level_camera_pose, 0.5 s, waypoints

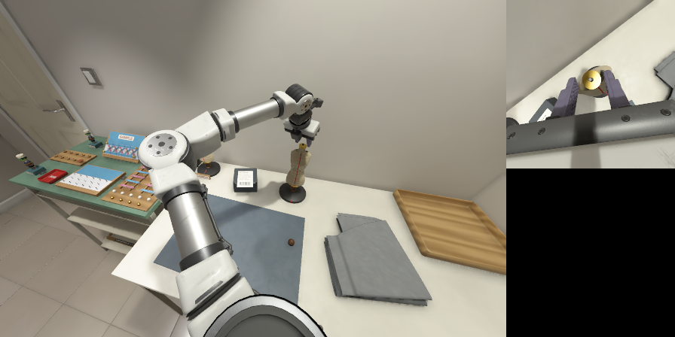R 197 347 575, 33 85 41, 78 0 -63, 39. Base. Head 9 40. Camera 656, 0 65 76, 100 0 0
R549587394533585541578500437039 B500500500 E500500

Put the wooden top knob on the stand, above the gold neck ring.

R544588380521589540589500454039
